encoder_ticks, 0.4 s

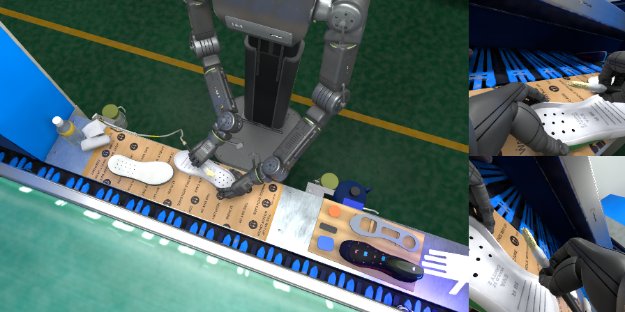R joints -4 2 -37 88 -61 -68 70, 433 -103 62, 26 -33 -91, 89 -29 36, 0, tips 12 36 102, 15 43 104, 4 41 104, -11 39 102, -22 44 91. L joints 8 11 -29 67 80 -31 -18, 449 4 26, -14 -75 -64, -98 18 -1, 70, tips 14 2 104, 17 -80 106, 4 -81 105, -10 -82 102, -23 -78 90. Torso joints 853. Base. Camera 781 188 1252, -33 -14 -93, -34 94 -2
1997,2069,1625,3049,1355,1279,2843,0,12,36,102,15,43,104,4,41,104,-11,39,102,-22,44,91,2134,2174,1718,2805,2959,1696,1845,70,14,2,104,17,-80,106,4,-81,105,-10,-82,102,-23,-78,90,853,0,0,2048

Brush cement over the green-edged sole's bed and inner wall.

2052,2025,1579,2968,1347,1228,2906,0,15,51,95,17,32,99,4,38,102,-11,39,102,-23,46,92,2136,2173,1718,2800,2961,1694,1843,54,14,-6,105,17,-77,106,3,-79,105,-10,-80,102,-25,-78,91,854,0,0,2048
